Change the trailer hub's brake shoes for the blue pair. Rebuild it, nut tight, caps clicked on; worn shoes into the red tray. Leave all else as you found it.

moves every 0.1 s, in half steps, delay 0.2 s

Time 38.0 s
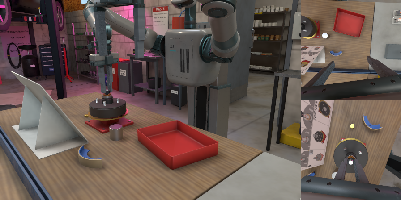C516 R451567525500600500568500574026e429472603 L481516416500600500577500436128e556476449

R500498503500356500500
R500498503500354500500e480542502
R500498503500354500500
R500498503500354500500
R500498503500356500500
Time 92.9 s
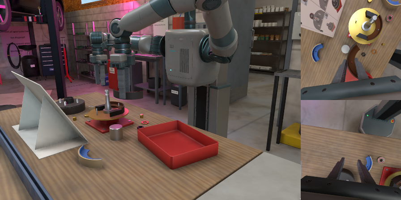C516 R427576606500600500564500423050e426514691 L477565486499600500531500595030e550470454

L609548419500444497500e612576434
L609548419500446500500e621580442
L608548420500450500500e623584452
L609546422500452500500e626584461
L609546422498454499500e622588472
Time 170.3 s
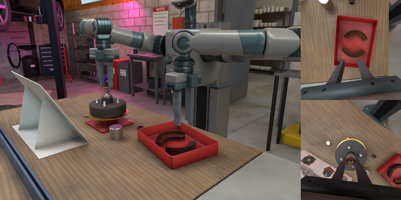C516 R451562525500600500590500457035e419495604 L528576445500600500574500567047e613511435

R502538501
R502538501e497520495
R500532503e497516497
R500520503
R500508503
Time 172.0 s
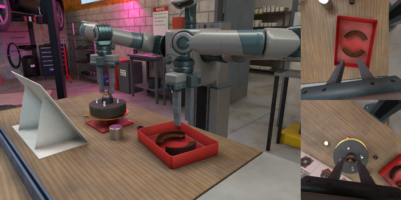C516 R451567526500600500590500457048e418497604 L528576445500600500574500567047e613511435

R576458464e531468440
R584478461e535474433
R582504461e532490433
R576538464e526514434
R573566465e523532431
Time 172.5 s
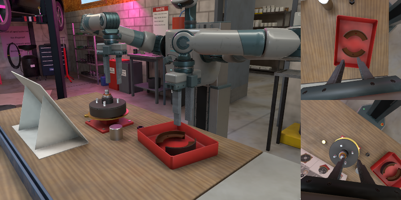C516 R462556520499600500590500457048e424490596 L528576445500600500574500567047e613511435

R576584464e524544427
R580590463e529548425
R582592461498500499500e533554423
R572588466e531554432
R553584477e523554447
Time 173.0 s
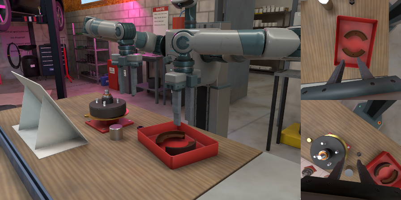C516 R478569511499600500590501457048e430495581 L528576445500600500574500567047e613511435

R531586487e514554465
R514596496e506560477
R504596501
R502578501
R502550501
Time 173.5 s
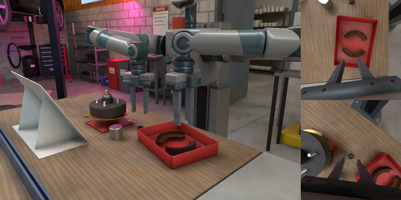C516 R489589506500600500590500457048e435506570 L528576445500600500574500567047e613511435

R500524503
hold
hold
hold
R500512503
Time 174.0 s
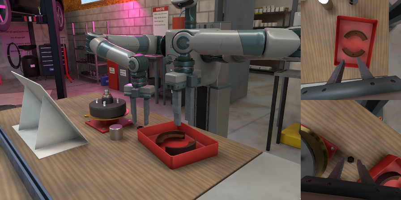C516 R489601506500600500590500457048e435513568 L528576445500600500574500567047e613511435

R500524500
R502530501
R500526503
R500516503
hold
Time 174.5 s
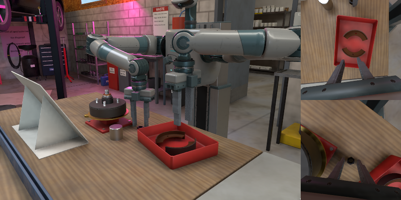C516 R489605506500600500590500457048e435516568 L528576445500600500574500567047e613511435

hold
hold
R500498503500500500460
R500498503500500500460
R500498503500500500464
hold
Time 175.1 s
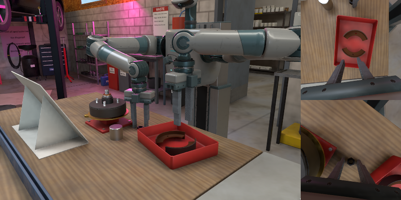C516 R489606506500600500590500457036e435517568 L528576445500600500574500567047e613511435

R500496503
R500484503
R500468503
R500442503
R497418503
R488394508500506500500
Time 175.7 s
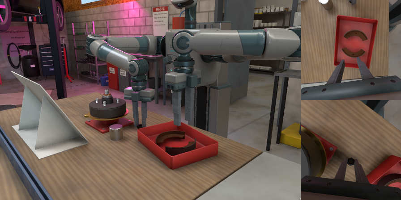C516 R489603506500600500590500457026e435516568 L528576445500600500574500567047e613511435

R474380515500514500500
R458380525501520498500
R441386534501526498500e476428560
R427394541503528500500
R419400544502532501500
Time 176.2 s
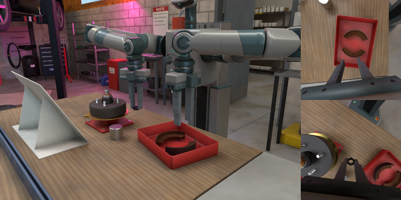C516 R484580508500600500586500450026e432503574 L528576445500600500574500567047e613511435

R414410548502530501500
R411422548500530500500
R403450552500526500500
R401478553500522500500
R414502548502516501500
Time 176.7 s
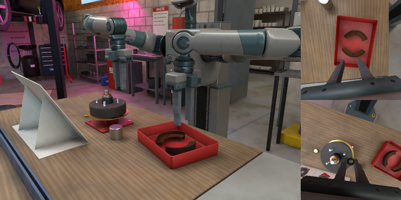C516 R466561517500600500573500432026e426490591 L528576445500600500574500567047e613511435

R437508536502512501500e481508544
R465506520
hold
R496500505
hold
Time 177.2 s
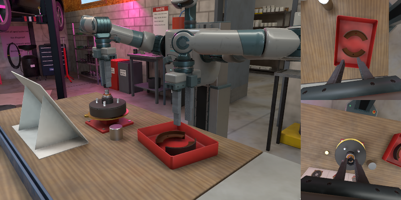C516 R451561525500600500566500425026e420491604 L528576445500600500574500567047e613511435

hold
hold
hold
R503504503
R503514503
R503522503
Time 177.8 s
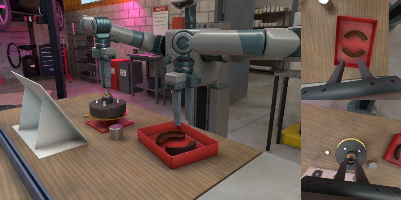C516 R450561525500600501566500425026e420491604 L528576445500600500574500567047e613511435

R502528504
R502526504
R500522503
R500512503
hold
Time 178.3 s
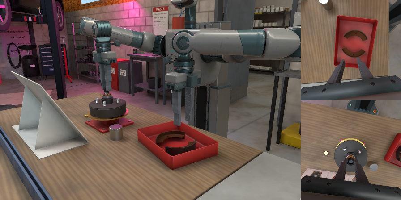C516 R451566525500600501566501425026e419494604 L528576445500600500574500567047e613511435

hold
hold
R500500503498548499500
R500500503497598500500e507480498
R500500503499634502500
